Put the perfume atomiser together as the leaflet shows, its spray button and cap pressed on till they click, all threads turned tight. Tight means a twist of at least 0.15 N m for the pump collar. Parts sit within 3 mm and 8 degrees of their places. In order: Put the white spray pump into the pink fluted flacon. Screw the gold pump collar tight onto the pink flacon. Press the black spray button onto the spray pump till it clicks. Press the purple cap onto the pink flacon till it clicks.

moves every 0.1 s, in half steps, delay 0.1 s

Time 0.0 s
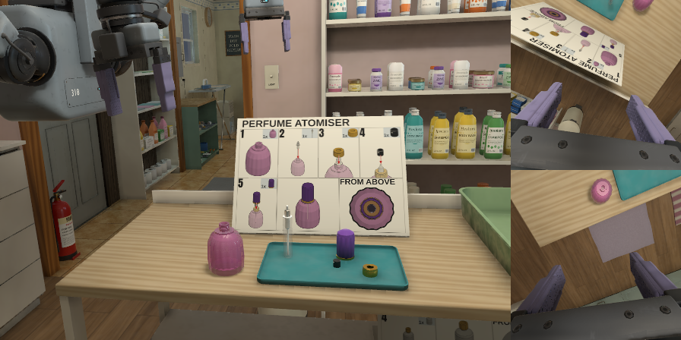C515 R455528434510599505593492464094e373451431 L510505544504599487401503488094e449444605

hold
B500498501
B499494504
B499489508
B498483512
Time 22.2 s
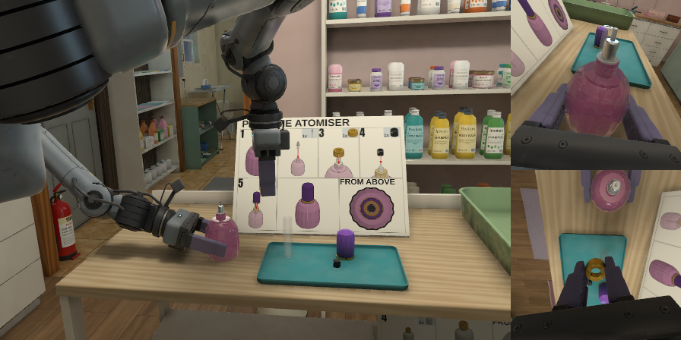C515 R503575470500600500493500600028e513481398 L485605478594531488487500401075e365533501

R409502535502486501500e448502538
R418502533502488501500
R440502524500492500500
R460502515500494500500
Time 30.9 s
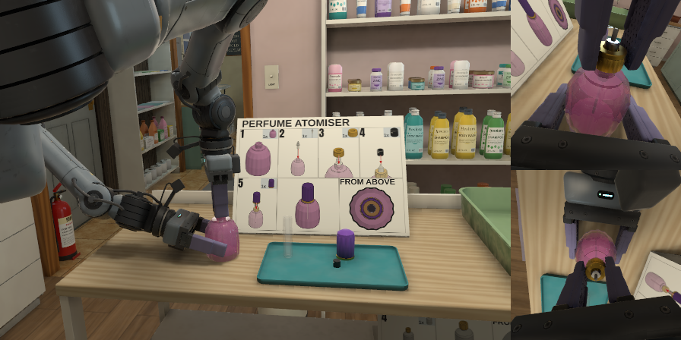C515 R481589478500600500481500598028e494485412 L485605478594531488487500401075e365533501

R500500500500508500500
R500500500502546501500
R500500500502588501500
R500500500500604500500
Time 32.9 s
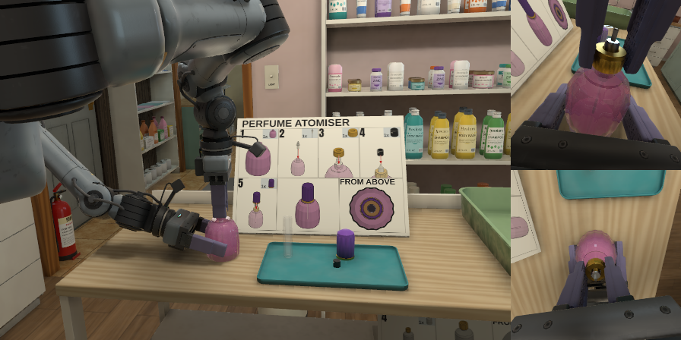C515 R481589479500600500487500401027e499496411 L485605478594531488487500401075e365533502

R500502500500608500500e496504502
R500502500500608500500e500500500
R500502500500608500500e500498500
R500502500500608500500e500504500
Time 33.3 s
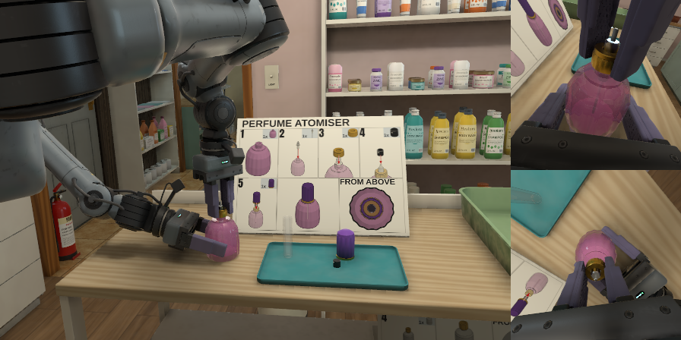C515 R481589479500600500418500442027e499496411 L485605478594531488487500401075e365533501

R500502500500600500500e503504500
R500500500500562500500
hold
hold
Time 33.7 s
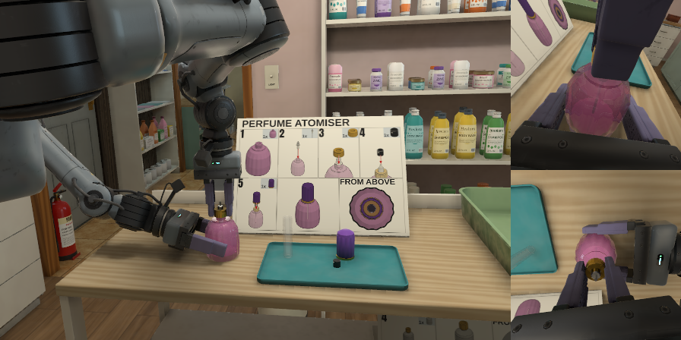C515 R481589479500600500400500507027e500497411 L485605478594531488487500401075e365533501

hold
R500500500500500500510
hold
hold
hold
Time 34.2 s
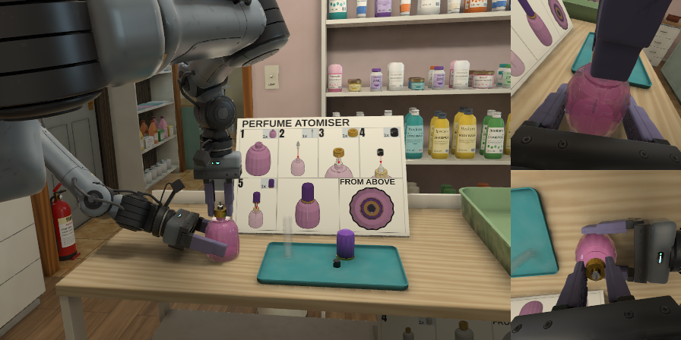C515 R481589479500600500400500508036e500497411 L485605478594531488487500401075e365533501

hold
hold
R500500500500476500500
R500500500500432500500
R500500500500402500500e492470501
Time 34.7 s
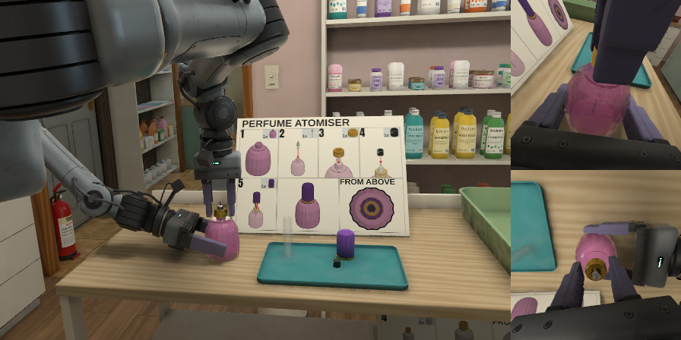C515 R481589479500600500400500493037e499497411 L485605478594531488487500401075e365533501

R500500500500392500500
R500500500500392500500
R500500500500394500500
R500500500500394500500
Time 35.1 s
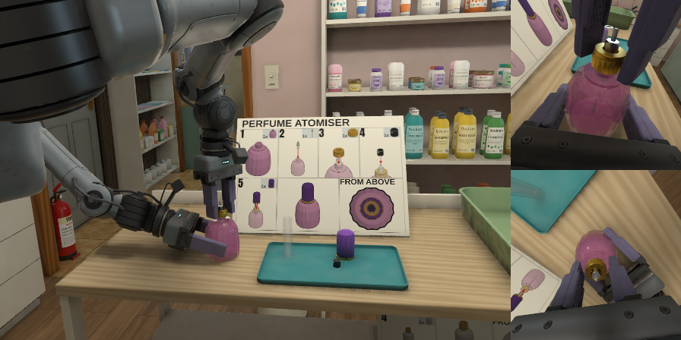C515 R481589479500600500438500422037e497491411 L485605478594531488487500401075e365533501

R500500500500392500500e493492502
R500500500500392500500e503506500
R500500500500394500500e500500500
R500500500500394500500e500500500
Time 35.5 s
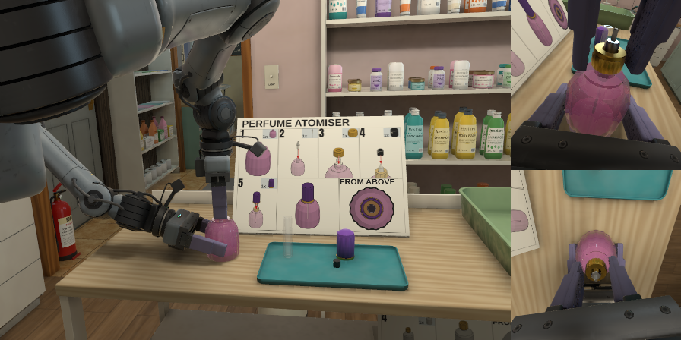C515 R481589479500600500515500401037e496488411 L485605478594531488487500401075e365533502

R500500500500392500500e500500500
R500500500500394500500e500500500
R500498500500394500500e500500500
R500500500500392500500e500500500
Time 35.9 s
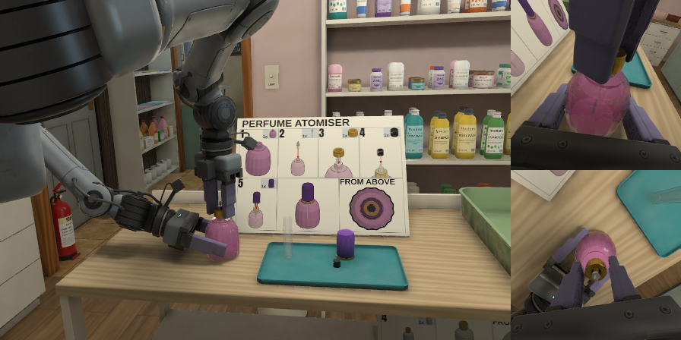C515 R481589479500600500583500444037e496488411 L485605478594531488487500401075e365533502

R500500500500392500500e500500500
R500500500500394500500e499502502
R500500500500394500500e499502502
R500500500500392500500e500500500
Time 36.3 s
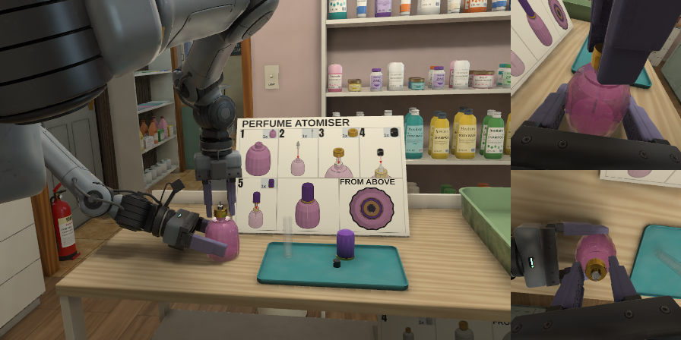C515 R481589479500600500597500523037e496488411 L485605478594531488487500401075e365533502

R500500500500392500500e500500500
R500500500500394500500e503504500
R500500500500394500500e500500500
R500500500500392500500e497494500
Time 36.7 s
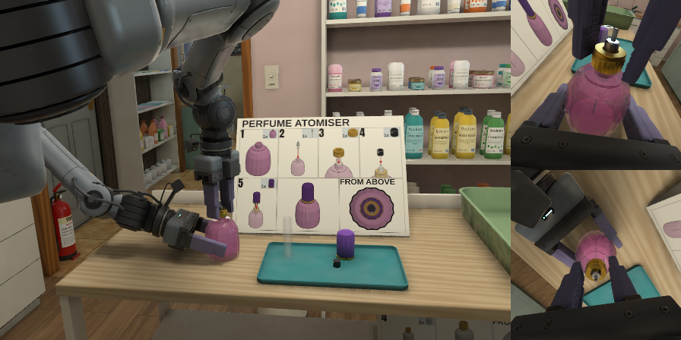C515 R481589479500600500548500587037e496488411 L485605478594531488487500401075e365533502

R500500500500392500500
R500500500500418500500
R500500500500462500500
hold
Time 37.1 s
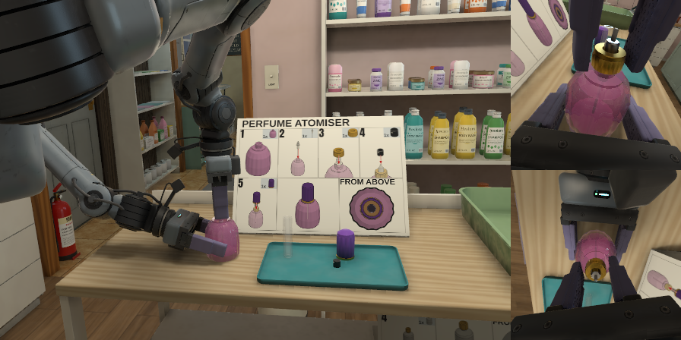C515 R481589479500600500483500598037e495485411 L485605478594531488487500401075e365533502

hold
R500500500499500502463
hold
hold
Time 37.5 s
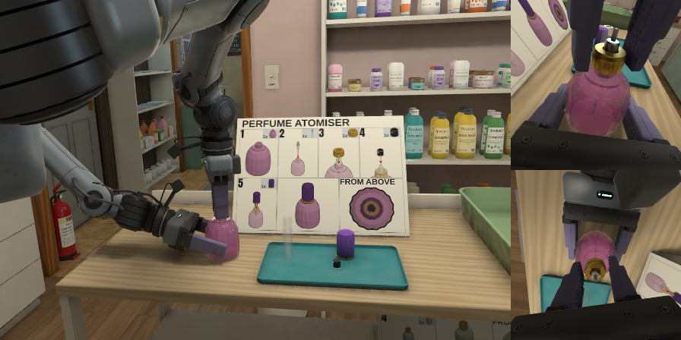C515 R481589479499600500481500598037e494485411 L485605478594531488487500401075e365533502

hold
hold
hold
R500500500501524498500
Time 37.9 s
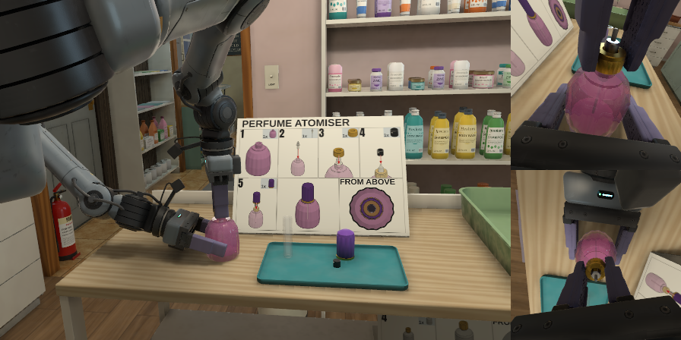C515 R481589479499600500481500598028e494485412 L485605478594531488487500401075e365533502

R500500500501568498500
R500502500500598500500
R500502500500606500500 L500500500
R500502500500608500500
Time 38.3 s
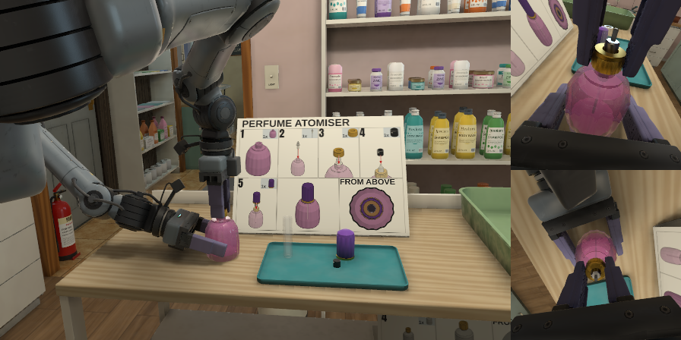C515 R481589479500600500536500593028e496489411 L485605478594531488487500401075e365533501

R500502500500608500500
R500502500500608500500
R500502500500606500500
R500502500500606500500e503514500
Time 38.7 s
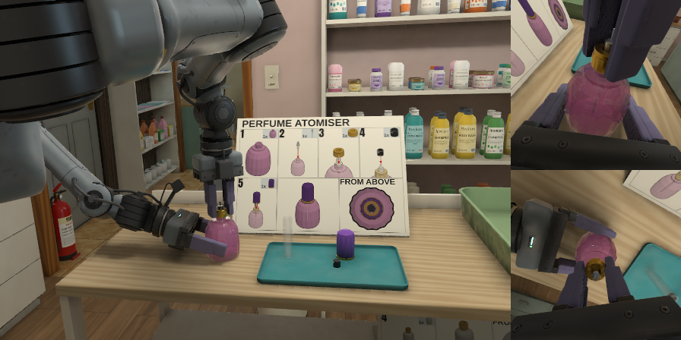C515 R481589478500600500593500536028e499495411 L485605478594531488487500401075e365533502

R500502500500608500500e500498500
R500502500501608498500e500494500
R500502500501608498500e504502498
R500502500500608500500e500504500
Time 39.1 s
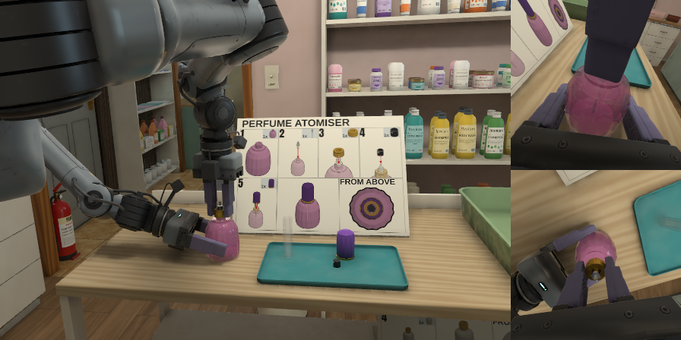C515 R481589478500600500590500456028e499496411 L485605478594531488487500401075e365533501

R500502500500606500500e500498500
R500502500500606500500e500498500
R500502500500606500500e500502500
R500502500500608500500e500502500
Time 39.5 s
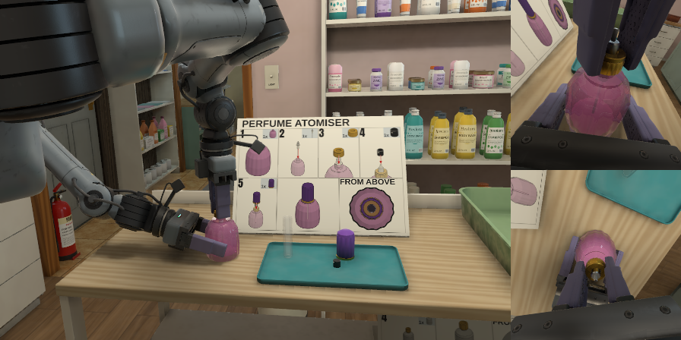C515 R481589479500600500528500404028e499497411 L485605478594531488487500401075e365533502

R500502500500608500500e500502500
R500502500500606500500e500502500
R500502500500608500500e500498500
R500502500500608500500e500502500
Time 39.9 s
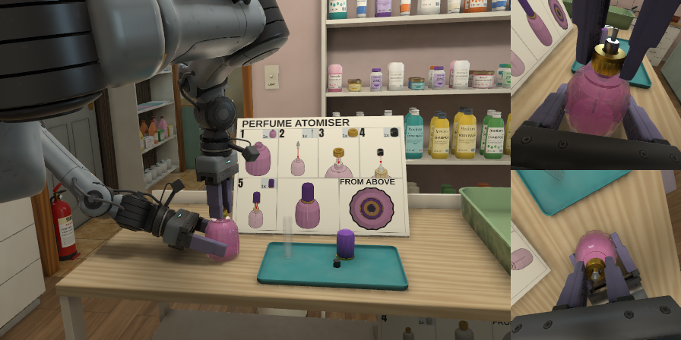C515 R481589479500600500448500414028e499497411 L485605478594531488487500401075e365533502

R500502500500606500500e500504500
R500502500500608500500e500502500
R500502500500608500500e500500500
R500502500500582500500e500498500
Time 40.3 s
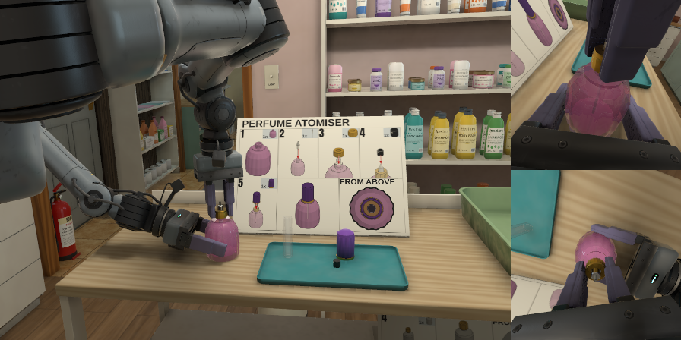C515 R481589479500600500402500480028e500497411 L485605478594531488487500401075e365533502

R500500500500538500500
hold
hold
R500500500500500500510
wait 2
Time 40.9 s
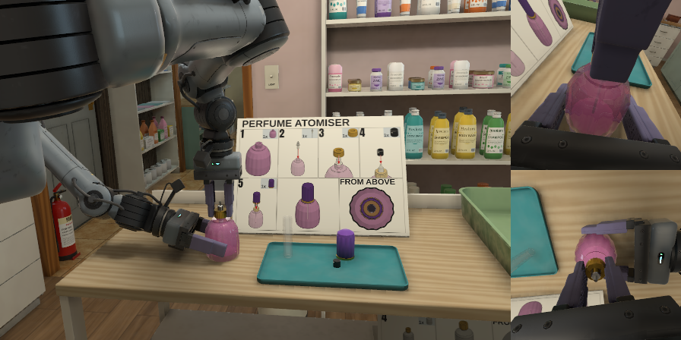C515 R481589479500600500400500507028e500497411 L485605478594531488487500401075e365533502

hold
R500500500500492500500
R500500500500454500500
R500500500500414500500
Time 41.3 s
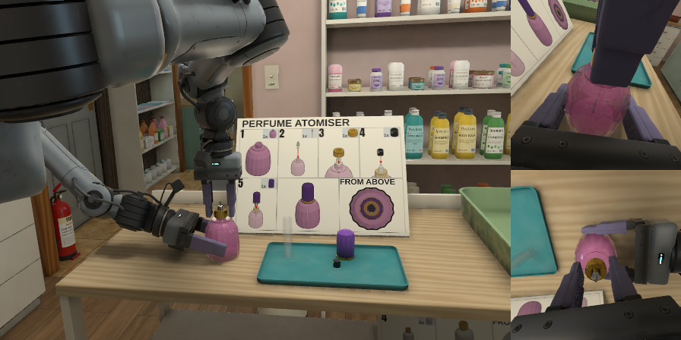C515 R481589479499600500400499505038e500497411 L485605478594531488487500401075e365533502

R500500500500396500500
R500500500500394500500e485466503
R500500500500394500500
R500500500500392500500e492482501
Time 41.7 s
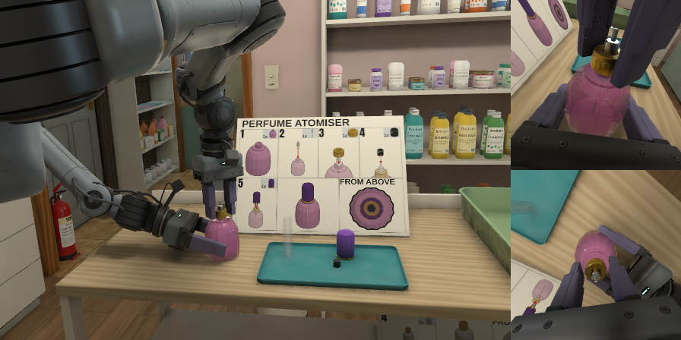C515 R481589479499600500423500437038e497491411 L485605478594531488487500401075e365533502

R500500500500392500500e497494500
R500500500500394500500e500500500
R500500500500394500500e500500500
R500500500500392500500e501498498
